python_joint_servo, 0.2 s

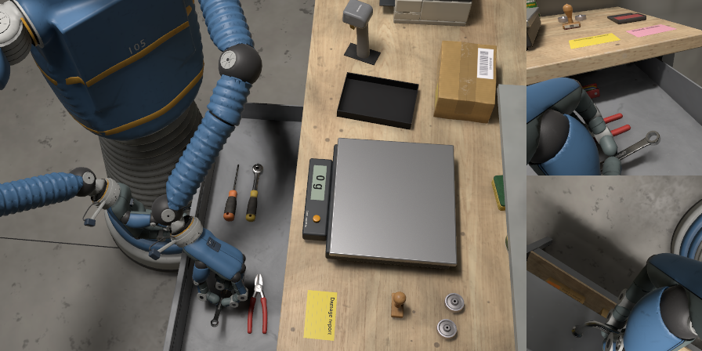R joints 77 57 43 129 -16 38 88, 483 -174 52, 70 69 -17, -12 -12 -98, 0, tips 27 65 197, 38 86 201, 7 84 199, -22 91 194. L joints 83 -16 54 64 50 68 -25, 742 -214 45, 29 -32 -90, -75 -67 0, 0, tips 30 -60 175, 33 -91 178, 11 -71 106, -18 -67 94. Torso joints 340. Camera 1395 -444 1809, -44 28 -86, 62 78 -6
right.servo_j([1.342, 0.993, 0.756, 2.256, -0.281, 0.655, 1.537])
right.gripper.move(0.000)
right.move_thumb(0.027, 0.065, 0.197)
right.move_index(0.038, 0.086, 0.201)
right.move_middle(0.007, 0.084, 0.199)
right.move_ring(-0.022, 0.091, 0.194)
left.servo_j([1.443, -0.287, 0.937, 1.112, 0.877, 1.179, -0.444])
left.gripper.move(0.000)
left.move_thumb(0.030, -0.060, 0.175)
left.move_index(0.033, -0.091, 0.178)
left.move_middle(0.011, -0.071, 0.106)
left.move_ring(-0.018, -0.067, 0.094)
torso.move(0.340)

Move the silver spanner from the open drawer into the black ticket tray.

right.servo_j([1.345, 0.996, 0.755, 2.256, -0.281, 0.651, 1.535])
right.move_thumb(0.031, 0.087, 0.189)
right.move_index(0.036, 0.067, 0.194)
right.move_middle(0.007, 0.079, 0.196)
right.move_ring(-0.022, 0.088, 0.193)
left.servo_j([1.558, -0.222, 0.979, 1.262, 0.926, 1.238, -0.440])
left.move_thumb(0.030, -0.062, 0.175)
left.move_index(0.033, -0.089, 0.178)
left.move_middle(0.011, -0.070, 0.107)
left.move_ring(-0.018, -0.067, 0.095)
